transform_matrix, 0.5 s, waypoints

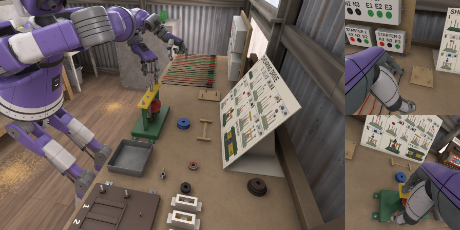R 440 105 170, -1 0 -100, 88 -47 -1, 31, tips 15 14 124, 14 77 125, 7 44 74, -10 40 66. L 530 329 178, 27 -51 -82, -88 -47 0, 43, tips 15 -7 124, 15 -86 125, 7 -44 74, -10 -40 66. Base. Camera 695 -679 529, -16 80 -58, 98 19 0
right matrix: 0.470 0.883 -0.006 0.440 0.883 -0.470 0.004 0.105 0.000 -0.007 -1.000 0.170; gripper: 0.031; thumb: 0.015 0.014 0.124; index: 0.014 0.077 0.125; middle: 0.007 0.044 0.074; ring: -0.010 0.040 0.066
left matrix: 0.384 -0.884 0.266 0.530 -0.725 -0.467 -0.506 0.329 0.572 0.002 -0.820 0.178; gripper: 0.043; thumb: 0.015 -0.007 0.124; index: 0.015 -0.086 0.125; middle: 0.007 -0.044 0.074; ring: -0.010 -0.040 0.066
base: 0.000 0.000 0.000

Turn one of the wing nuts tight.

right matrix: 0.466 0.885 -0.004 0.466 0.885 -0.466 0.006 0.082 0.004 -0.007 -1.000 0.168; gripper: 0.032; index: 0.016 0.079 0.125; middle: 0.006 0.044 0.074
left matrix: 0.385 -0.884 0.265 0.531 -0.725 -0.467 -0.507 0.330 0.572 0.003 -0.820 0.177; ring: -0.010 -0.040 0.065
